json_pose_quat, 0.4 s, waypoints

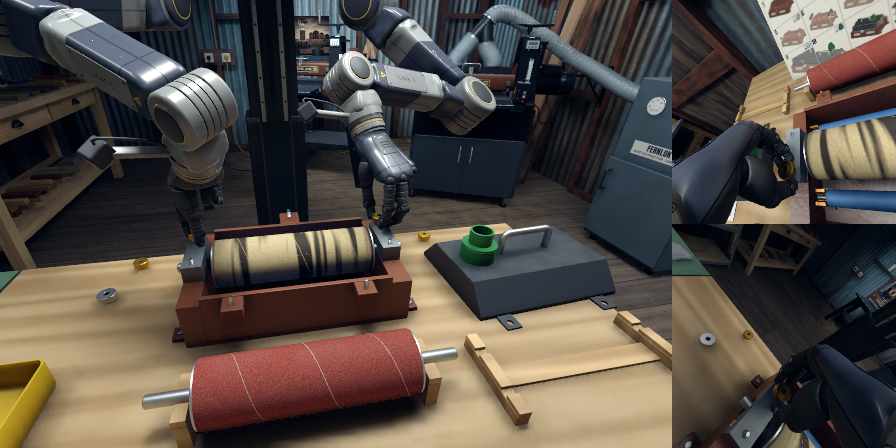R 422 -144 116, -1 0 -100, -94 -34 0, 20, tips 15 30 124, 24 65 125, 6 65 126, -11 43 56, -22 42 51. L 420 155 117, 1 -1 -100, -90 -43 0, 20, tips 15 -28 125, 24 -63 126, 6 -63 126, -10 -43 56, -22 -42 50. Base. Camera 931 -14 397, -86 16 -48, 18 98 0
{"right": {"position": [0.422, -0.144, 0.116], "rotation": [0.000, -0.819, 0.573, 0.004], "gripper": 0.020, "thumb": [0.015, 0.030, 0.124], "index": [0.024, 0.065, 0.125], "middle": [0.006, 0.065, 0.126], "ring": [-0.011, 0.043, 0.056], "little": [-0.022, 0.042, 0.051]}, "left": {"position": [0.420, 0.155, 0.117], "rotation": [0.003, 0.847, -0.532, 0.005], "gripper": 0.020, "thumb": [0.015, -0.028, 0.125], "index": [0.024, -0.063, 0.126], "middle": [0.006, -0.063, 0.126], "ring": [-0.010, -0.043, 0.056], "little": [-0.022, -0.042, 0.050]}, "base": [0.000, 0.000, 0.000]}

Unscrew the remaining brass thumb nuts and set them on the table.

{"right": {"position": [0.421, -0.144, 0.116], "rotation": [-0.003, -0.514, 0.858, -0.001], "gripper": 0.026, "thumb": [0.016, 0.027, 0.124], "index": [0.023, 0.068, 0.126], "middle": [0.006, 0.067, 0.126], "ring": [-0.010, 0.042, 0.056]}, "left": {"position": [0.418, 0.156, 0.116], "rotation": [0.001, 0.556, -0.831, 0.000], "gripper": 0.029, "thumb": [0.014, -0.025, 0.125], "index": [0.024, -0.067, 0.126], "middle": [0.006, -0.068, 0.126], "ring": [-0.010, -0.044, 0.056]}}
